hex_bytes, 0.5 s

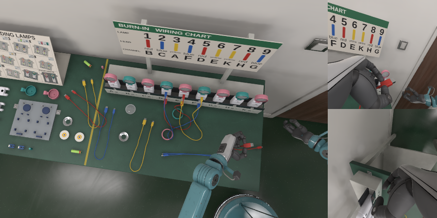R 603 1234 255, -71 -15 69, -12 99 8, 12, tips 17 28 106, 17 66 108, 6 44 74. L 312 973 103, 84 55 3, 3 0 -100, 4, tips 18 -32 107, 19 -59 109, 6 -44 64. Base. Camera 1357, 1 97 24, 100 -1 0

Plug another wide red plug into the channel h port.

800800800800800800DF580080080080080080080080080038E656AB380A6CB7F7FEB8008008008008008008007F27E9800800800
